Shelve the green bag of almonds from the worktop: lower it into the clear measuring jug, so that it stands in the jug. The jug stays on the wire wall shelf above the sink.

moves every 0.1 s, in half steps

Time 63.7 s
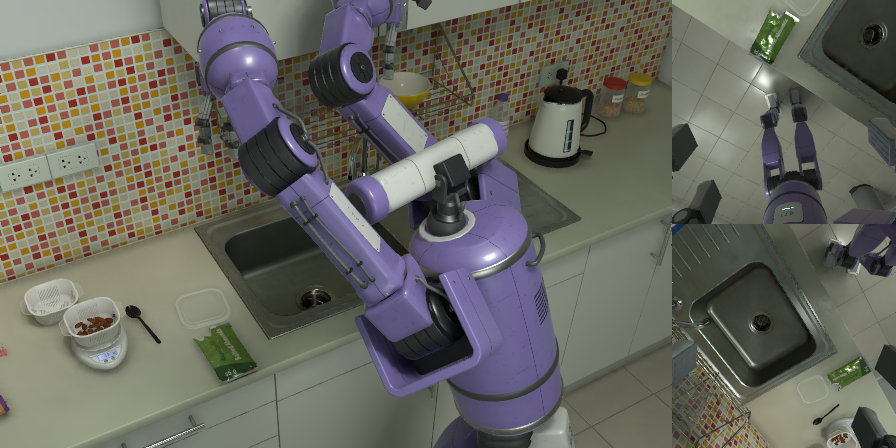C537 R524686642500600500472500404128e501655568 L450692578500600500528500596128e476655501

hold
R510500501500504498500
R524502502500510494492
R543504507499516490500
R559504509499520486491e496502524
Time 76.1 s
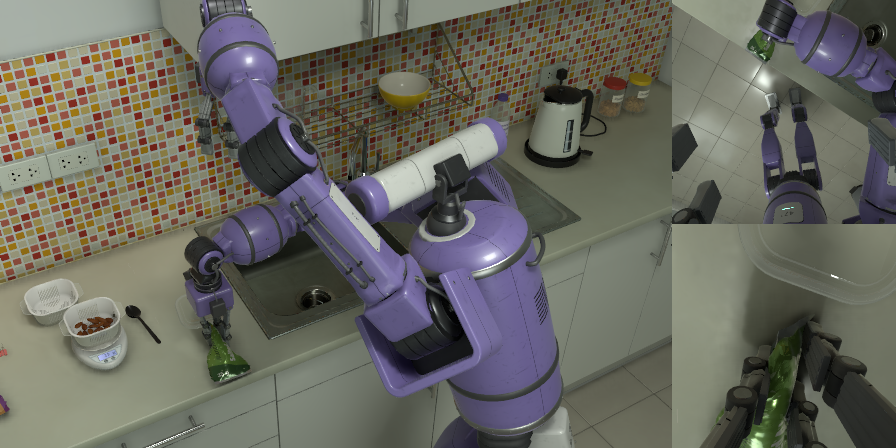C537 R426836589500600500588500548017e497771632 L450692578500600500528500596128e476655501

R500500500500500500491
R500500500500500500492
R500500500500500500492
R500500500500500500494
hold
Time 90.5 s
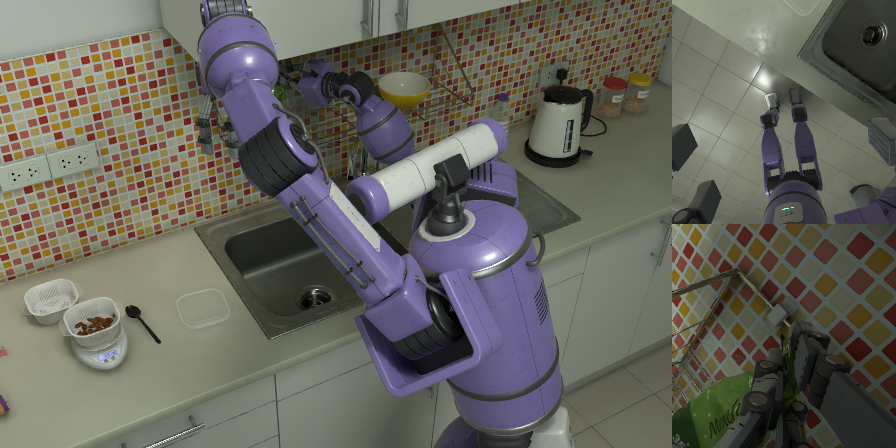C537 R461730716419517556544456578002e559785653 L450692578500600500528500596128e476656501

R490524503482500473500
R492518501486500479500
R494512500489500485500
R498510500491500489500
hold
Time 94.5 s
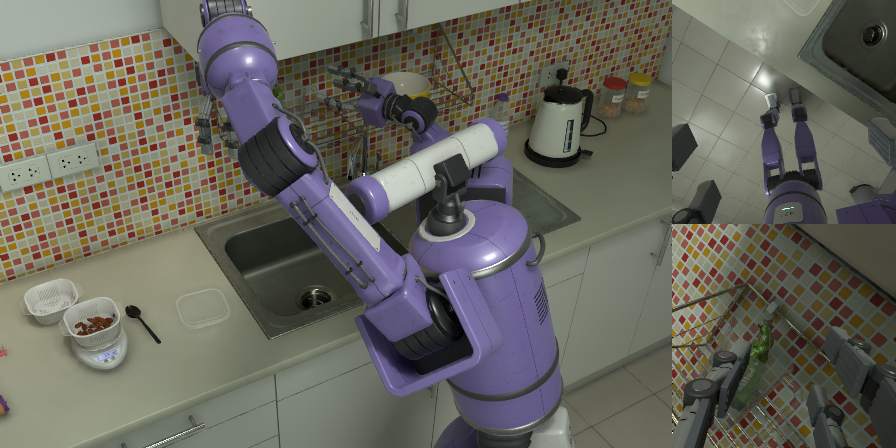C537 R496726692417500556550455574057e583799638 L450692578500600500528500596128e476656501

hold
hold
hold
hold
hold
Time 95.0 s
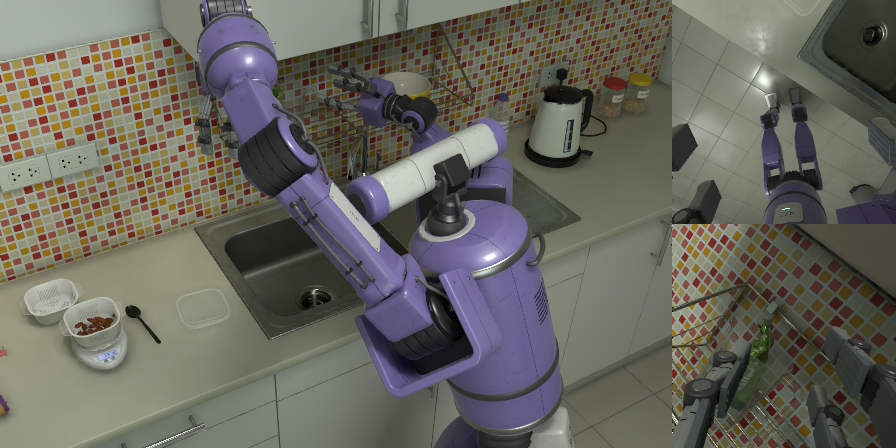C537 R496726692417500556550455574057e583799638 L450692578500600500528500596128e476656501

hold
hold
hold
hold
hold
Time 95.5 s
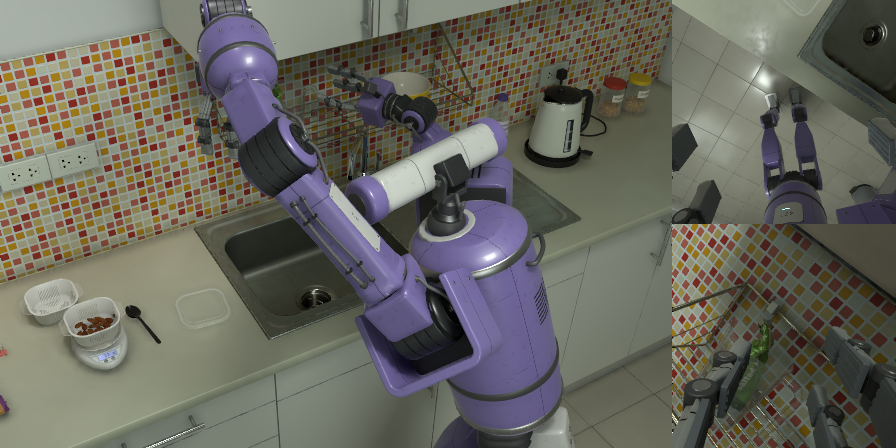C537 R496726692417500556550455574057e583799638 L450692578500600500528500596128e476656501

done
